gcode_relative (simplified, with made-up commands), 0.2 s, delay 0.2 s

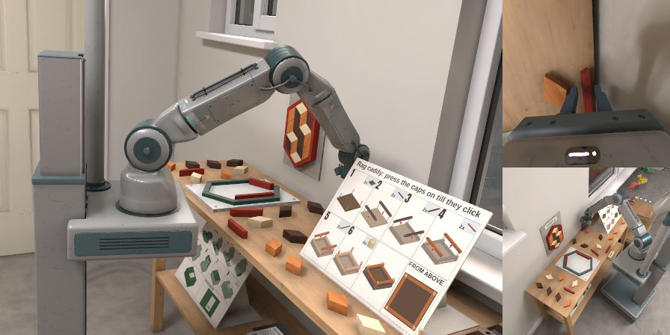R 685 33 36, 25 7 -96, 94 22 26, 32. Base. Camera -51 -1260 585, 28 92 -27, 96 -26 9

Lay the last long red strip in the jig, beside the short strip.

G91 G1 X0.2 Y0.2 Z-3.3
